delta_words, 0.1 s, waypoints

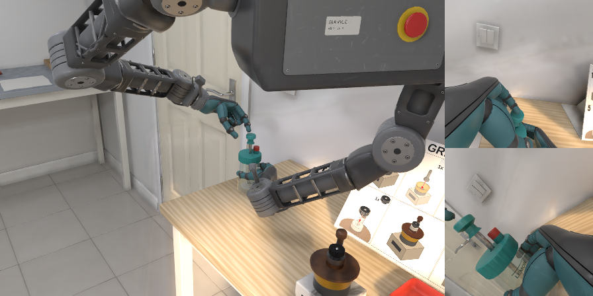R 91 567 1084, -54 24 80, 83 -1 56, 59, tips 15 10 124, 21 83 125, 4 84 126, -12 85 121. L 59 427 1064, 54 72 -44, -64 1 -77, 29, tips 15 -16 125, 15 -77 126, 7 -44 74, -10 -40 66. Base. Camera 635, 0 41 91, 100 -1 0

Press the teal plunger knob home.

R right 1 near 1 close 14t500505500i500497500m501498500r500499500 L left 2 up 4 away 2 open 19t500517500i500483500m500500499r500500500 B500500500
